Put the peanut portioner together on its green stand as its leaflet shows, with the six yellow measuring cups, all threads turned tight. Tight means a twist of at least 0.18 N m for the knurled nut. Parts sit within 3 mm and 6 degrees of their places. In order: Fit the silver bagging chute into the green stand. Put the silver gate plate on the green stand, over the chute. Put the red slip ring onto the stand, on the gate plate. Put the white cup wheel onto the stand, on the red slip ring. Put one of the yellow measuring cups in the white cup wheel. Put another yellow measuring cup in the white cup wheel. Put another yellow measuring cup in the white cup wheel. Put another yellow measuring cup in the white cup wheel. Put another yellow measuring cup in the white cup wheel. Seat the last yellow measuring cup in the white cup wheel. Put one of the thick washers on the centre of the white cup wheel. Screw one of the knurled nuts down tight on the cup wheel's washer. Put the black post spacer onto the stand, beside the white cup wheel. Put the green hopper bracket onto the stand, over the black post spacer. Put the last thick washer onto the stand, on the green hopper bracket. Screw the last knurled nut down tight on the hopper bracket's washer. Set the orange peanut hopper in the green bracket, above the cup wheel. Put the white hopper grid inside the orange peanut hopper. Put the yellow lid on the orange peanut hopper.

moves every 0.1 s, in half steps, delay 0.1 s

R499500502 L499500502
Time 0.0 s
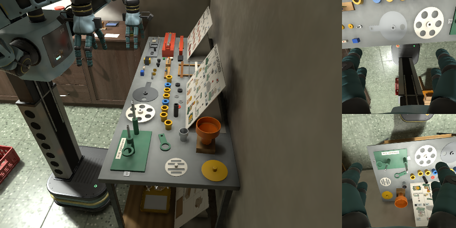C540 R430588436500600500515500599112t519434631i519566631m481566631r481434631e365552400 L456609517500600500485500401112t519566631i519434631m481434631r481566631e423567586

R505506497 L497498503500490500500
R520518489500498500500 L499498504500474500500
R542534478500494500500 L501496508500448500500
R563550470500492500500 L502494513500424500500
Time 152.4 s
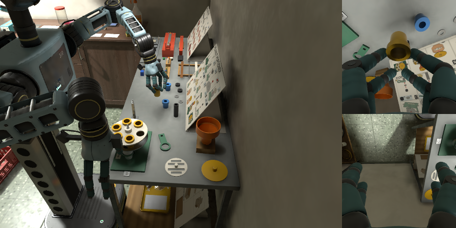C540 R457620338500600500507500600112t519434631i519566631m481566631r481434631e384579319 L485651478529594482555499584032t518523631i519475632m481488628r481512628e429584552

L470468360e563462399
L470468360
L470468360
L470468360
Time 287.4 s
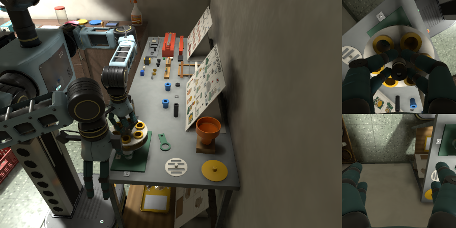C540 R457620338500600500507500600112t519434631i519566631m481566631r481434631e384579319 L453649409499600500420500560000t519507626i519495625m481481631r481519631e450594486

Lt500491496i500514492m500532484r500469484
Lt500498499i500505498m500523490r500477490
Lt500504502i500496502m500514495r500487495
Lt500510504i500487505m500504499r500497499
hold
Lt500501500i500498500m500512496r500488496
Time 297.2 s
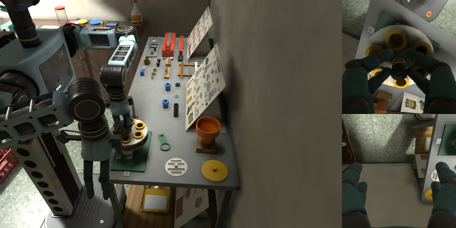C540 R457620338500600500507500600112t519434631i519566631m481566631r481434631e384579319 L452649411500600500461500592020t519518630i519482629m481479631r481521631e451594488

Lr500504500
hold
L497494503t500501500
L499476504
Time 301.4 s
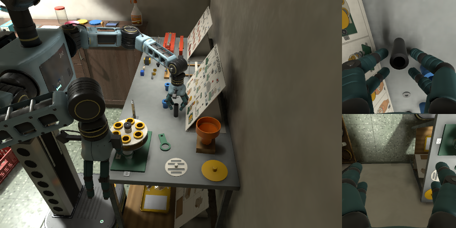C540 R457620338500600500507500600112t519434631i519566631m481566631r481434631e384580319 L506679481500600500402500519033t519525632i519476631m481476631r481525631e447609528

Lt500494499i500506500m500506499r500493500
Lt500494500i500506500m500506500r500494500
Lt500496499i500504498m500504499r500496498
Lt500494498i500511496m500509497r500490496
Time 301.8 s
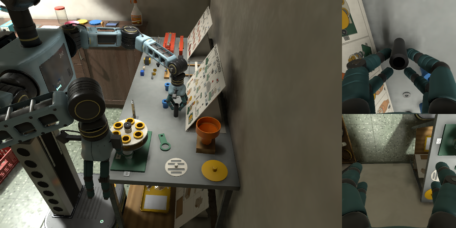C540 R457620338500600500507500600112t519434631i519566631m481566631r481434631e384580319 L506679481500600500402500519019t519517632i519482632m481483631r481516631e447609528

Lt500490496i500517493m500514494r500486494
Lt500490496i500517493r500488495
Lt500489496i500518493m500509496r500491496
Lm500506498r500494498
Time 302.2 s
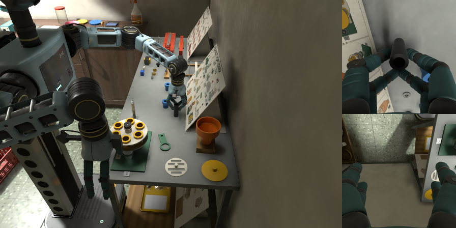C540 R457620338500600500507500600112t519434631i519566631m481566631r481434631e384580319 L506679481500600500402500519017t519516631i519483631m481493627r481506627e447609528

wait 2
L499482502
L494462500
L484434491500504500500e502464507
L469414478500508500500e498460511
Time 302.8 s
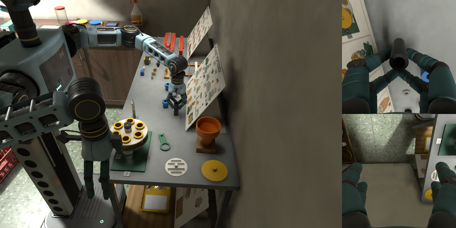C540 R457620338500600500507500600112t519434631i519566631m481566631r481434631e384580319 L506676481500600500402500519017t519516631i519483631m481493628r481506628e447608529

L448404463500514500500e498452514
L431402448500518500500e498460511
L419404441499520502500e499460504
L414402437500520503500
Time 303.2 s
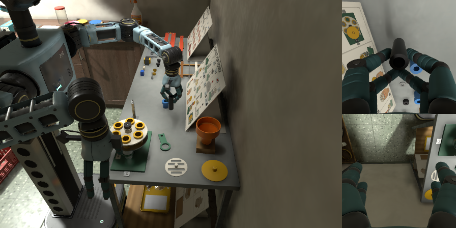C540 R457620338500600500507500600112t519434631i519566631m481566631r481434631e384580319 L498661475501600500403501526017t519516631i519483631m481493628r481506628e446601531

L411404434500520503500
L411404434500522503500
L411404434500522503500
L411404434500522503500
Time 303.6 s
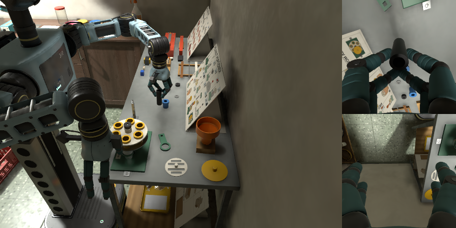C540 R457620338500600500507500600112t519434631i519566631m481566631r481434631e384580319 L485646464501600500407501537017t519516631i519483631m481493628r481506628e446595531

L411404434500522500500
L411404434500522500500
L413410436499522502500
L417422440500522503500
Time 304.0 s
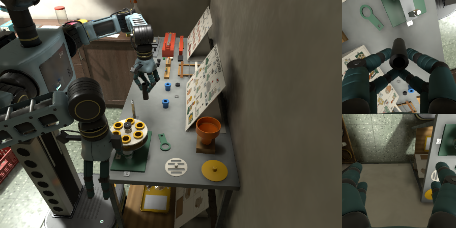C540 R457620338500600500507500600112t519434631i519566631m481566631r481434631e384579319 L471631454501600500412501547017t519516631i519483631m481493628r481506628e447588527

L433454453500516503500
L452488467500512503500
L472506484
hold
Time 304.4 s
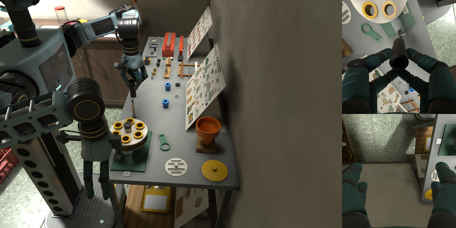C540 R457620338500600500507500600112t519434631i519566631m481566631r481434631e384579319 L462625446500600500416500555017t519516631i519483631m481493628r481506628e448584520

L494504500
hold
hold
hold
L496502502
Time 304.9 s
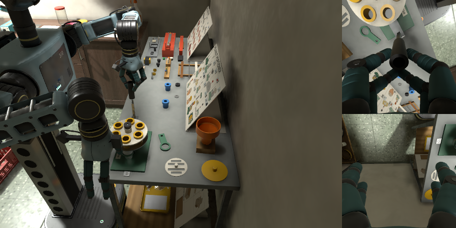C540 R457620338500600500507500600112t519434631i519566631m481566631r481434631e384579319 L461625445499600500417499555017t519516631i519483631m481493628r481506628e448584520

L496506502498500499500
L496510502
L497512503500500497500
L497514503
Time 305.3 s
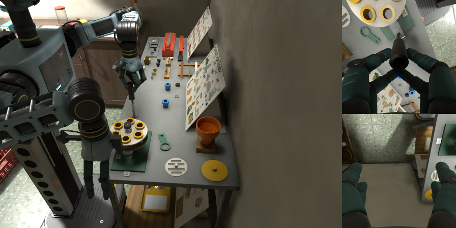C540 R457620338500600500507500600112t519434631i519566631m481566631r481434631e384579319 L461627445500600500417500555017t519516631i519483631m481493628r481506628e449585520

L497514503
L497514503
L497514503
L497514503
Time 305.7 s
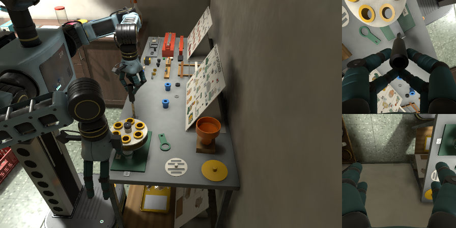C540 R457620338500600500507500600112t519434631i519566631m481566631r481434631e384579319 L461629445501600500417500555017t519516631i519483631m481493628r481506628e449586520

L497514503
L497514503
L497512503
L497512503
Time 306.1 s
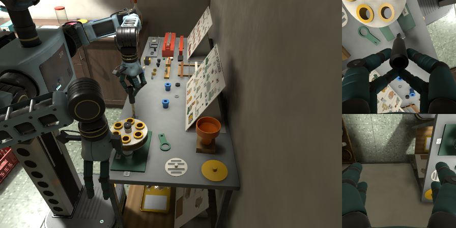C540 R457620338500600500507500600112t519434631i519566631m481566631r481434631e384579319 L460631445501600500417500555017t519516631i519483631m481493628r481506628e449587521

L499512502
L499512502
L499510502
hold
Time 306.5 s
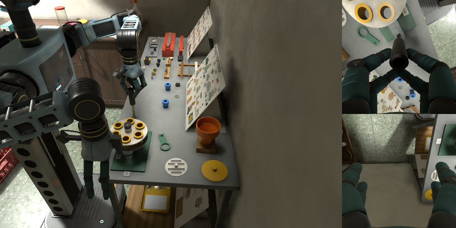C540 R457620338500600500507500600112t519434631i519566631m481566631r481434631e384579319 L461633445501600500417500555017t519516631i519483631m481493628r481506628e449588521

hold
hold
hold
L497516503e499500504
L497532503
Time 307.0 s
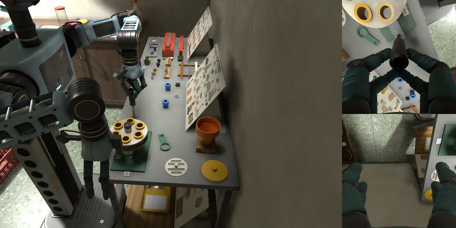C540 R457620338500600500507500600112t519434631i519566631m481566631r481434631e384579319 L461634445501600500417500555017t519516631i519483631m481493628r481506628e449588521

L497548503
L497554503
L497558503
L497556503499500502500
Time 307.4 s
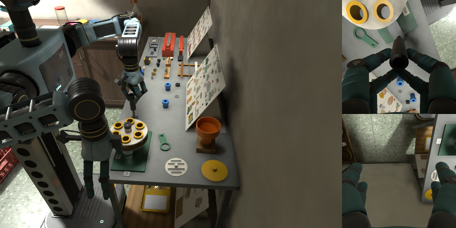C540 R457620338500600500507500600112t519434631i519566631m481566631r481434631e384580319 L461641445500600500417500555017t519516631i519483631m481493628r481506628e449590521

L497554503
L497546503
L497538503
L497528503
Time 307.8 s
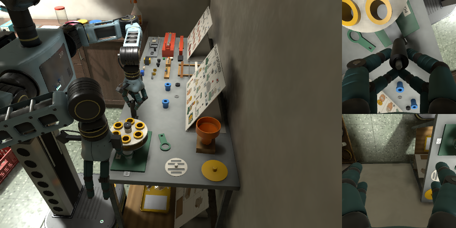C540 R457620338500600500507500600112t519434631i519566631m481566631r481434631e384580319 L461650446500600500417500555017t519516631i519483631m481493628r481506628e450594522

hold
L497508503
hold
hold
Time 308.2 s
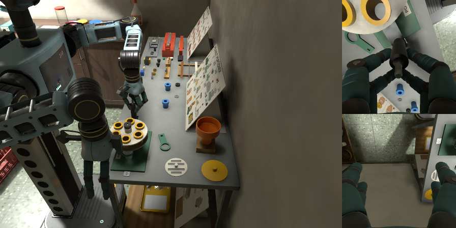C540 R457620338500600500507500600112t519434631i519566631m481566631r481434631e384580319 L461653446500600500417500555017t519516631i519483631m481493628r481506628e450596522

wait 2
Lt500497500i500509498m500497502r500503502
Lt500517505i500487505m500476508r500524508
Lt500529505i500469504m500454507r500547507
Lt500538501i500459501m500453503r500548503
Lt500529497i500463496m500462496r500538496
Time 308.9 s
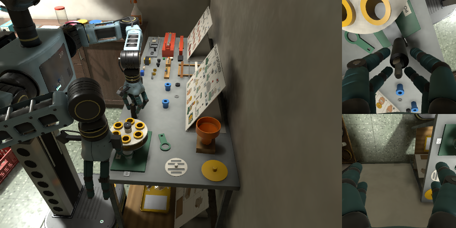C540 R457620338500600500507500600112t519434631i519566631m481566631r481434631e384580319 L461653446500600500417500555043t519532636i519473635m481473635r481526635e450596522

Lt500522495i500475495m500478495r500523495
L499500502m500488496
hold
L497496500
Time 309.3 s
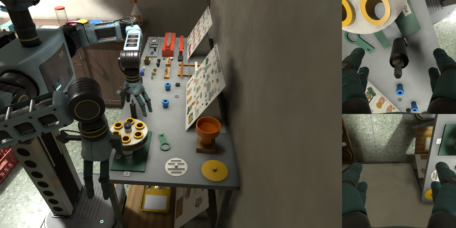C540 R457620338500600500507500600112t519434631i519566631m481566631r481434631e384580319 L461653446500600500417500555112t519564632i519436632m481436632r481564632e450596522

L496478502
L499454502498498499500t500494500i500506500m500506500r500495500
L511424496498490499500t500488500i500512500m500512500r500489500
L528404489500476500500t500489500i500512500m500512500r500489500
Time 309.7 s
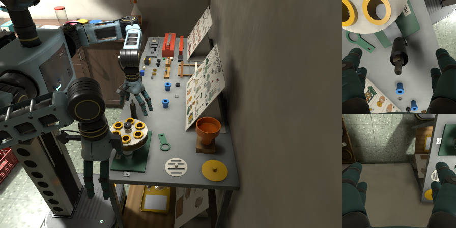C540 R457620338500600500507500600112t519434631i519566631m481566631r481434631e384580319 L460650446500600500417500555112t519564631i519435631m481435631r481565632e449595522

L554400478500454500500t500489500i500511500m500511500r500490500
L577414466500434500500t500489500i500511500m500511500r500490500
L589464461500422500500t500489495i500511496m500511496r500490499
L593518459500420500500t500489489i500511491m500511491r500490495
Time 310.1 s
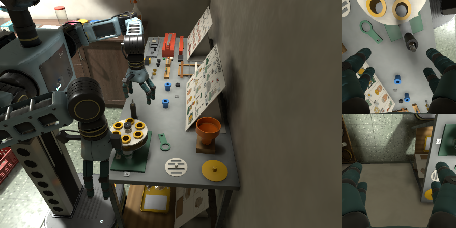C540 R457620338500600500507500600112t519434631i519566631m481566631r481434631e384579319 L468636443500600500407500537083t519549631i519450631m481450631r481551632e450589517

L588568462501424498500t500484482i500515484m500515484r500490488
L580598468500432497500t500486485i500515484m500515484r500484482
L563618475500444497500t500490489i500512487m500512487r500486484
L550628482498456496500t500496496i500505494m500505494r500489488
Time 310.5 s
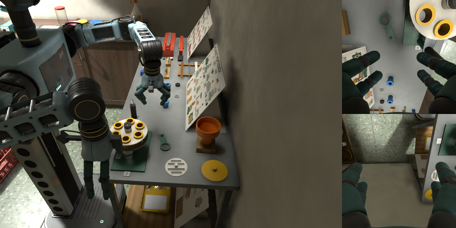C540 R457620338500600500507500600112t519434631i519566631m481566631r481434631e384579319 L482642436499600500400499497047t519530615i519467618m481467618r481537622e452591506

L533636489498470496500t500498498i500503496m500503496r500496495
L518638494498482496500r500498498
L510634498500490497500t500498499i500503499m500503499r500498500
L503622500500494497500t500501500i500501499m500501499r500499499
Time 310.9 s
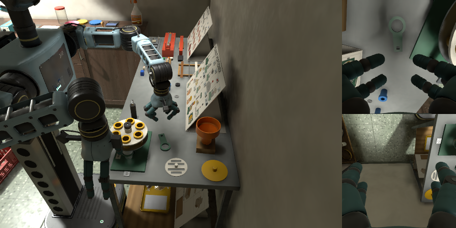C540 R457620338500600500507500600112t519434631i519566631m481566631r481434631e384580319 L489662433499600500403499477036t519526610i519474611m481474611r481527611e452600500

L500600500t500501500
L499578502
L497550503
hold
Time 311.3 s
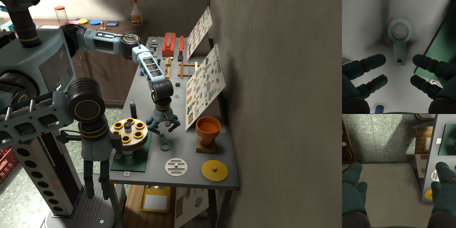C540 R457620338500600500507500600112t519434631i519566631m481566631r481434631e384580319 L490679433499600500403500474035t519526610i519475610m481475610r481526610e452608498

hold
hold
hold
hold
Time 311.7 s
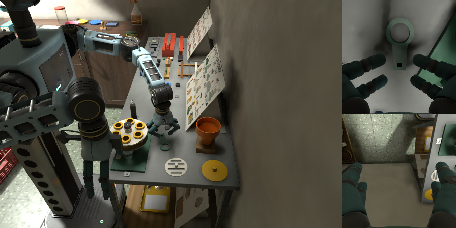C540 R457620338500600500507500600112t519434631i519566631m481566631r481434631e384580319 L490682433500600500403500474035t519526610i519475610m481475610r481526610e452610498

L497516503
L497534503
L496550502
L496554502
L495544503
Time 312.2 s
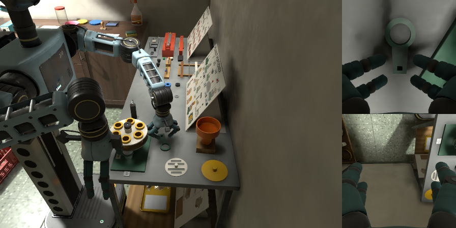C540 R457620338500600500507500600112t519434631i519566631m481566631r481434631e384580319 L489686433500600500403500474035t519526610i519475610m481475610r481526610e451612497

L496532505
L497522503498498499500
L497516503
L499510502
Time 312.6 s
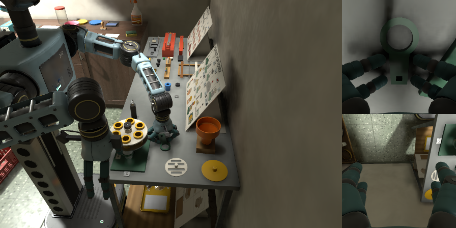C540 R457620338500600500507500600112t519434631i519566631m481566631r481434631e384580319 L489693433500600500403500474035t519526610i519475610m481475610r481526610e450615496

hold
L499504502
Lm500499501
Li500499501
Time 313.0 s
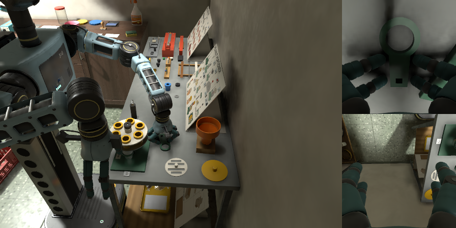C540 R457620338500600500507500600112t519434631i519566631m481566631r481434631e384579319 L489694433500600500404500473035t519526610i519475610m481475610r481525610e450616496

Lt500501501r500501501
Lt500496500i500504500m500504500r500496500
Lt500496499i500504499m500504499
Lr500496499
Lt500495500i500506500m500505500r500495500
Lt500495500i500505500m500505500r500495500
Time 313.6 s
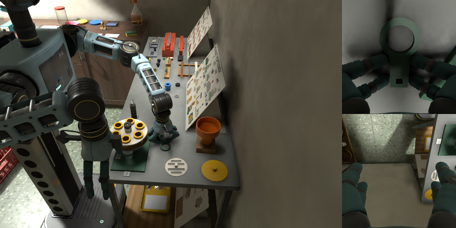C540 R457620338500600500507500600112t519434631i519566631m481566631r481434631e384579319 L489694433500600500404500473028t519522609i519478609m481478609r481522609e450616495

Lt500501500i500500501m500502500r500498500
Lt500496497i500507496m500507496r500493496
Lt500491493i500514490m500514490r500486490
Lt500487491i500519486m500518486r500482486
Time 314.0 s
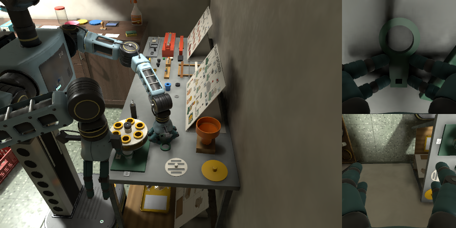C540 R457620338500600500507500600112t519434631i519566631m481566631r481434631e384579319 L489694433500600500404500473025t519521609i519480609m481480609r481520609e450616495

Li500517487
Lt500490494m500516488r500483488
Li500513490m500513490r500486490
Li500514490m500514490
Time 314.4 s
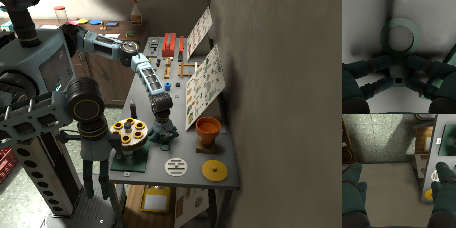C540 R457620338500600500507500600112t519434631i519566631m481566631r481434631e384579319 L489693433500600500404500473017t519517607i519484606m481484606r481517606e450616496

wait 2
L496502502
L496496502
L496490502
L497478503
L497454503
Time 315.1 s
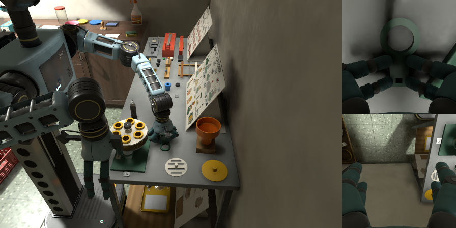C540 R457620338500600500507500600112t519434631i519566631m481566631r481434631e384579319 L489693433500600500404500473017t519517607i519484607m481484607r481517607e450615496

L496430502500502500500
L495406503
L492392503e508440518
L483384504500504500500
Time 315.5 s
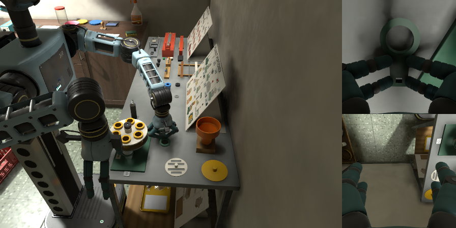C540 R457620338500600500507500600112t519434631i519566631m481566631r481434631e384580319 L489684433501600500404500474017t519517607i519484607m481484607r481517607e451611498

L475380505500506500500
L461382506502512501500
L451386508502514501500
L440392509502518501500
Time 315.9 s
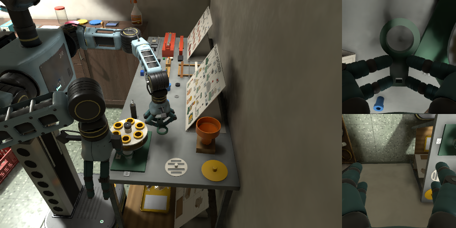C540 R457620338500600500507500600112t519434631i519566631m481566631r481434631e384580319 L486666433501600499403501477017t519517607i519484607m481484607r481517607e453601503

L431396509500520503500
L423402510502524501500
L414410511502526501500
L407422513502528501500
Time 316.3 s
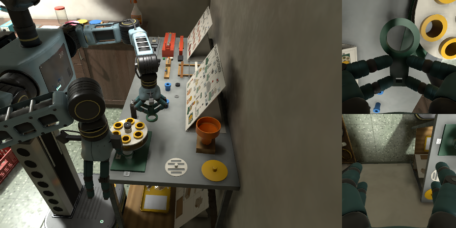C540 R457620338500600500507500600112t519434631i519566631m481566631r481434631e384580319 L476650434501600499401501487017t519517607i519484607m481484607r481517607e452593508

L402438513500528503500
L416468512500524503500
L437498509500518503500
L462510507
